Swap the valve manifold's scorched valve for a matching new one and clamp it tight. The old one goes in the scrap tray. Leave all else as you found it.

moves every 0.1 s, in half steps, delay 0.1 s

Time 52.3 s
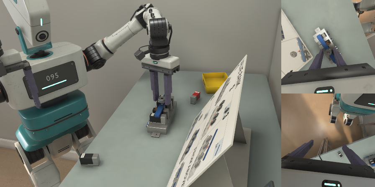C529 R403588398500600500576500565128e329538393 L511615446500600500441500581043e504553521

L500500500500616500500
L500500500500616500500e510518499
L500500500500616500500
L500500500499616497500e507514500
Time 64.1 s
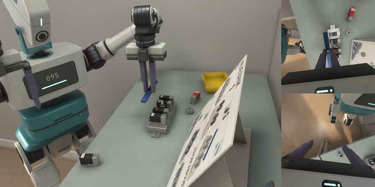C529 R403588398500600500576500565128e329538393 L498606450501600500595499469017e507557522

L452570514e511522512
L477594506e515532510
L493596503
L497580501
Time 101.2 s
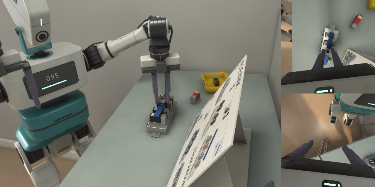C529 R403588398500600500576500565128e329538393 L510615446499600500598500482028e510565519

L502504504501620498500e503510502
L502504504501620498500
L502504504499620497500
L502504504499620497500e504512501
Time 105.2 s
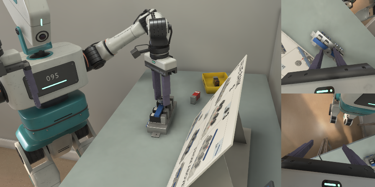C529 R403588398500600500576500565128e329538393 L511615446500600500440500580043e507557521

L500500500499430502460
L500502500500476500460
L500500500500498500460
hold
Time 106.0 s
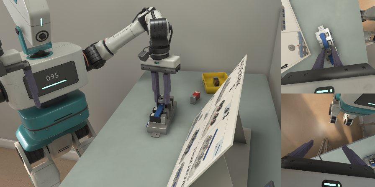C529 R403589398500600500576500565128e329538393 L511615446500600500421500561028e506555521

L500500500500614500500
L500500500500618500500e510518499
L499500502498618499500
L499500502498618499500e506512502
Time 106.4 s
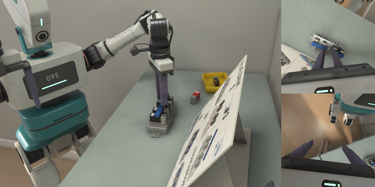C529 R403588398500600500576500565128e329538393 L511615446500600500496500600029e508559520

L499500502500620500500
L499500502500620500500
L499500502500618500500e506512499
L499500502500618500500
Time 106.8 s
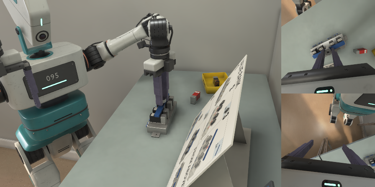C529 R403589398500600500576500565128e329538393 L511616446500600500568500573028e509562520

L501500503500618500500
L501500503500618500500e504512501
L501500503498618499500
L501500503498620499500
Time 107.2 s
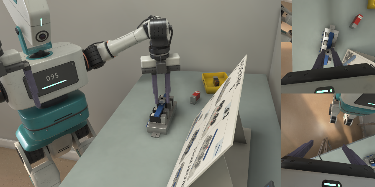C529 R402589398500600500576500565128e329538393 L510616446500600500598500482028e510565519

L501500503501620498500e504510498
L501500503501618498500
L501500503501618498500
L501500503501618498500e503510499
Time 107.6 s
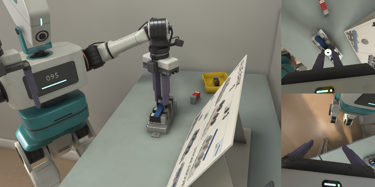C529 R403588398500600500576500565128e329538393 L510616446499600500557500418028e511567519

L502500501498618499500
L502500501498620499500e503508499
L502500501498620499500
L502500501498618499500
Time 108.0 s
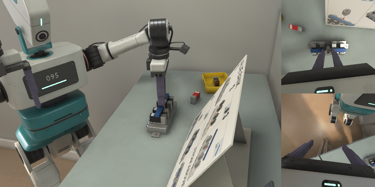C529 R403588398500600500576500565128e329538393 L510616446499600500460500408028e512570518

L502500501498618499500e502508501
L502500501498610499515
L502500501498568499500
L502500501498524499500
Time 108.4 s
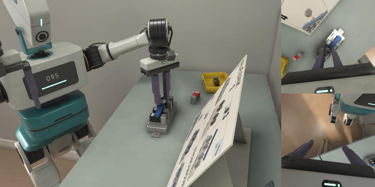C529 R403588398500600500576500565128e329538393 L511616446500600500409500459041e512572517

hold
L498500499500500500500
hold
hold
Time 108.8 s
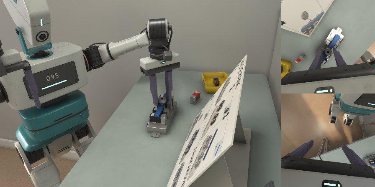C529 R403588398500600500576500565128e329538393 L511616446500600500408500461043e512572517

hold
L500500500500450500500
L500500500500400500500e498490503
L500500500499384502500
L500500500499382502500e497486505
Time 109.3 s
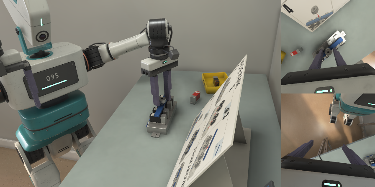C529 R403588398500600500576500565128e329538393 L511616446500600500428500430043e512571518

L500500500500380500500
L500498500500382500500
L500500500500382500500e496488502
L500500500502382501500
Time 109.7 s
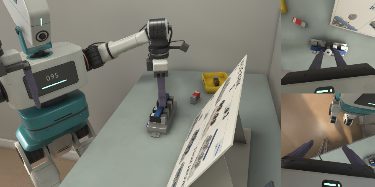C529 R403588398500600500576500565128e329538393 L511616446500600500509500400043e512569519

L500500500499382502500
L500500500500382500500e495486504
L500500500502382501500
L498500499500380500500
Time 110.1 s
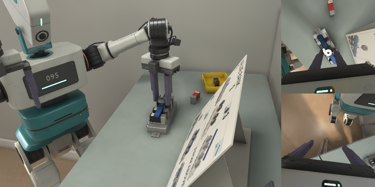C529 R403588398500600500576500565128e329538393 L511616446500600500584500445043e511567519

L500502500500380500500e495486504
L502500501499382502500
L500498500499382502500
L500500500502382501500e492484505
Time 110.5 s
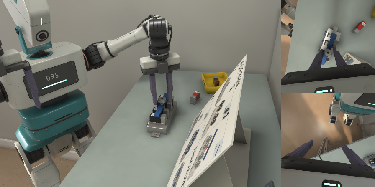C529 R402588398500600500576500565128e329538393 L511616446500600500591500542043e510564520

L500500500502382501500
L500498500500382500500
L500500500500382500500e492484505
L500500500500382500500
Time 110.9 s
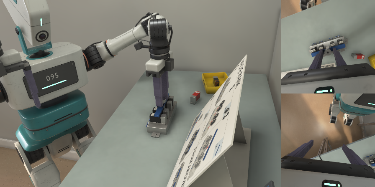C529 R403588398500600500576500565128e329538393 L511616446500600500525500597043e508560520

L498500499500380500500
L500500500499380502500e492484505
L500500500499382502500
L500500500500390500460
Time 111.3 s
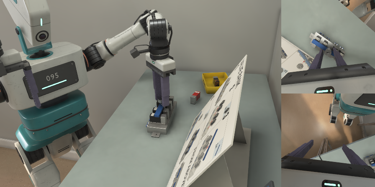C529 R403588398500600500576500565128e329538393 L511616446500600500448500586043e507557521

L500500500500432500460
L500500500500476500460
L500500500500496500463e496494502
hold
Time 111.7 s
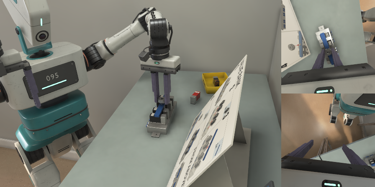C529 R403588398500600500576500565128e329538393 L511616446500600500412500548029e506556521

hold
L500500500500510500500
L500500500500550500500
L500500500500594500500
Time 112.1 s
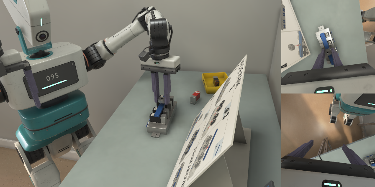C529 R403588398500600500576500565128e329538393 L511616446500600500413500550029e506555521

L500500500500614500500e507514500
L500500500500618500500
L500500500498620499500
L499500502498620499500e506512502
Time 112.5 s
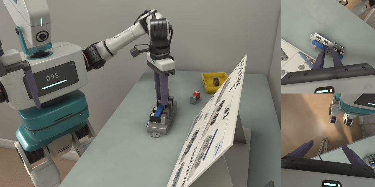C529 R403588398500600500576500565128e329538393 L511616446500600500485500599029e508560520

L499500502498618499500
L499500502500618500500
L499500502500618500500e506514499
L499500502500618500500
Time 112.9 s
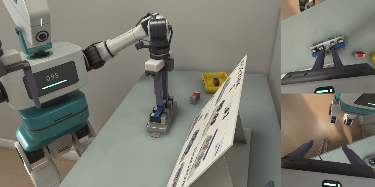C529 R403588398500600500576500565128e329538393 L511616446500600500560500580029e509562520

L501502503500620500500
L501500503500620500500e504510501
L501500503500618500500
L501502503500618500500
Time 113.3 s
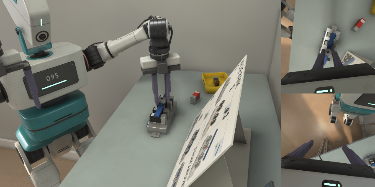C529 R403588398500600500576500565128e329538393 L511616446500600500600500503029e510565519

L501502503498618499500e504512501
L501502503498618499500
L501502503501618498500
L501500503501618498500e502508497
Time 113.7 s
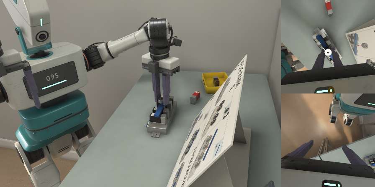C529 R402589398500600500576500565128e329538393 L510616446499600499565500424029e511568519

L502500501499620497500
L502500501498620499500
L502500501500618500500e503508499
L502500501498618499500
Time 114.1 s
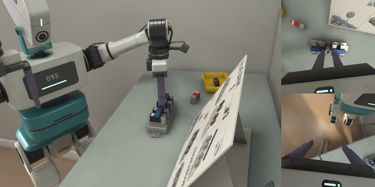C529 R403588398500600500576500565128e329538393 L510616446500600500481500402029e512570518

L502502501498618499500
L502500501500610500514e503508499
L502500501500570500500
hold
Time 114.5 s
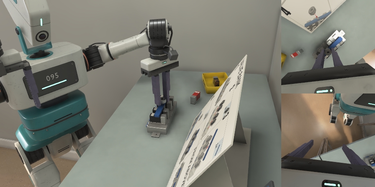C529 R403588398500600500576500565128e329538393 L510616446500600500410500456029e513572517

hold
L500500500500492500500
L498500499500450500500
L500500500500406500500e497490505
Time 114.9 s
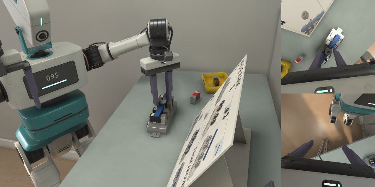C529 R403589398500600500576500565128e329538393 L511616446500600500409500458043e513572517

L500500500500386500500
L500500500500382500500
L498500499500380500500e497490505
L498500499500380500500
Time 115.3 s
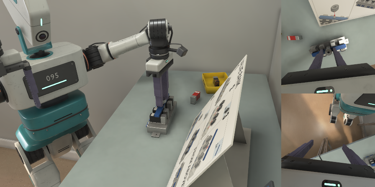C529 R403588398500600500576500565128e329538393 L511616446500600500476500403043e512570518

L500500500500382500500e497488505
L500502500499382502500
L500500500499382502500e496488502
L500500500502382501500
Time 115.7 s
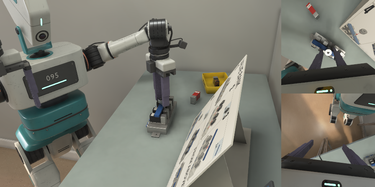C529 R403588398500600500576500565128e329538393 L511616446500600499561500421043e511567519

L500498500500382500500e494486501
L500500500500382500500
L500500500500382500500e495486504
L500500500500382500500
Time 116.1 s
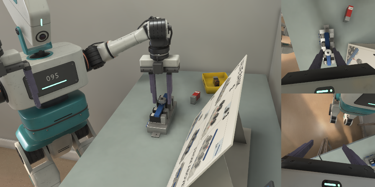C529 R403588398500600500576500565128e329538393 L511616446500600500599500487043e510566520

L500500500499382502500
L500500500499380502500e493486503
L500500500501380503500
L500500500502382501500e492482502
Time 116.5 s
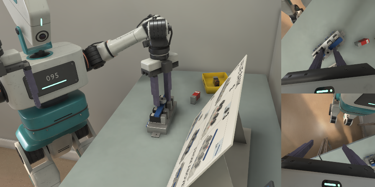C529 R403589398500600500576500565128e329538393 L511616446500600500572500569043e509563520

L500500500500382500500
L500498500500382500500
L500500500499382502500e493484503
L500500500500382500500
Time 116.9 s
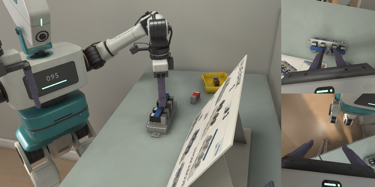C529 R403588398500600500576500565128e329538393 L511616446500600500491500600043e508560520

L500500500500382500500
L500500500500390500460e491484503
L500500500500430500460
L500500500500476500460
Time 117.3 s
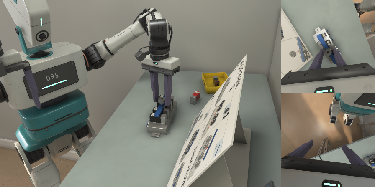C529 R403589398500600500576500565128e329538393 L511616446500600500414500552043e506555521

hold
L500500500500500500500
L500500500500500500471
hold
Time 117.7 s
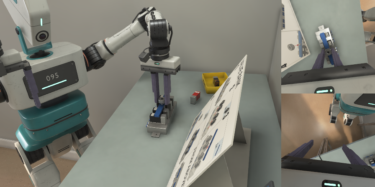C529 R403588398500600500576500565128e329538393 L511616446500600500412500548029e506555521

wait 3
L500500500500550500500
L500500500500600500500e507514500
L500500500500616500500
L500500500500618500500
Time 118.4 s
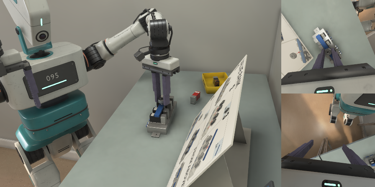C529 R403588398500600500576500565128e329538393 L511616446500600500436500576029e507557520

L499500502500618500500e507514500
L499500502500618500500
L499500502500620500500
L499500502500620500500e504512501
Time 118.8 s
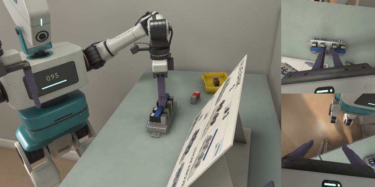C529 R403588398500600500576500565128e329538393 L511616446500600500519500598029e508561520

L499500502500618500500
L499500502500618500500
L499500502500618500500e506512502
L501500503500618500500
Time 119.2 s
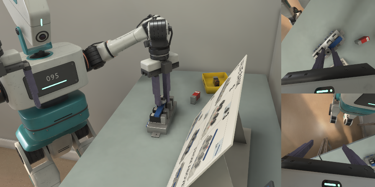C529 R403589398500600500576500565128e329538393 L511616446500600500588500547029e510564519

L501500503500618500500
L501500503500618500500e503510502
L501500503500620500500
L501500503500620500500
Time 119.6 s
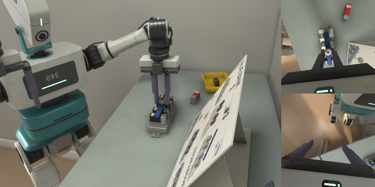C529 R402589398500600500576500565128e329538393 L510616446500600500587500450029e511567519

L502500504500618500500e503510499
L502500504500618500500
L503500502500618500500
L503500502498618499500e503508499
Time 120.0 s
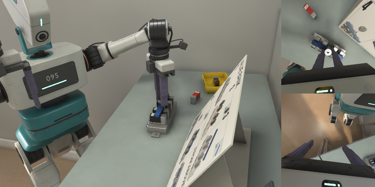C529 R402589398500600500576500565128e329538393 L510616446500600500515500401029e512570518

L503500502498618499500
L502500501498618499500
L502500501498618499500e503508499
L502500501498610499514
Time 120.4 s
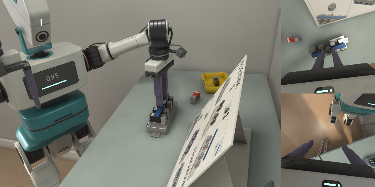C529 R403588398500600500576500565128e329538393 L510616446500600500441500419029e512572518

L502500501498570499500
hold
L500500500500504500500
L501500498500492500500
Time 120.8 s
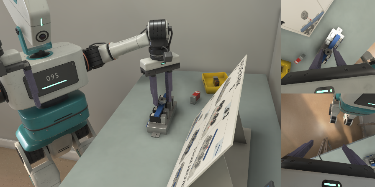C529 R403588398500600500576500565128e329538393 L511616446500600500408500461043e513573518

L500500500500450500500
L500500500500406500500e497488505
L498500499500384500500
L498498499499380502500
